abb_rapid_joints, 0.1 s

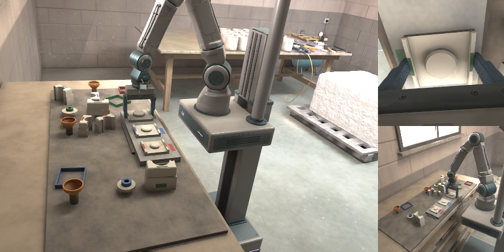R joints 32 19 31 138 -22 27 -70, 387 -20 49, 0 0 -100, 100 -4 0, 100. Torso joints 528. Base. Camera 698 1131 614, -38 -81 -45, -92 38 10
MoveAbsJ [31.6,19.0,31.2,138.1,-21.7,27.2,-70.2], vmax, fine, tool0;
g_MoveTo 99.6;
Set_torso [528.3];
Set_base [0.0,0.0,0.0];

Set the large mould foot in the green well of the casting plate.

MoveAbsJ [32.3,19.3,31.6,138.1,-21.3,27.1,-71.0], vmax, fine, tool0;
g_MoveTo 109.7;
